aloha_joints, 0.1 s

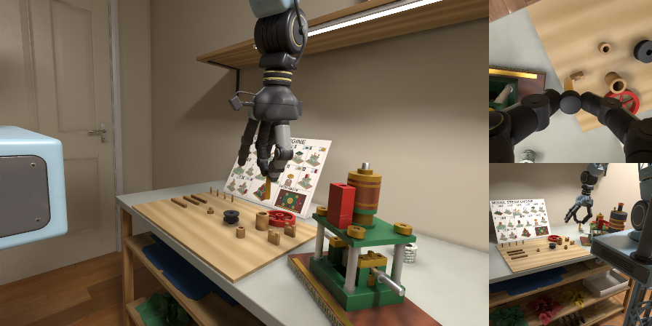R joints 24 20 21 128 -6 32 -62, 561 -37 1008, 4 6 -100, 46 89 7, 18, tips 0 -22 175, 30 100 174, 0 19 177, -30 96 176. Torso joints 546. Camera 132 -349 1096, 73 66 -15, 68 -74 5
[0.426, 0.348, 0.363, 2.228, -0.110, 0.553, -1.086, 0.11, 0.000, -0.022, 0.175, 0.030, 0.100, 0.174, 0.000, 0.019, 0.177, -0.030, 0.096, 0.176, 0.546]

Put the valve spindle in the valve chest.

[0.541, 0.287, 0.383, 2.197, -0.071, 0.657, -1.238, 0.02, 0.000, 0.001, 0.165, 0.030, 0.100, 0.175, 0.000, -0.014, 0.160, -0.030, 0.095, 0.176, 0.546]
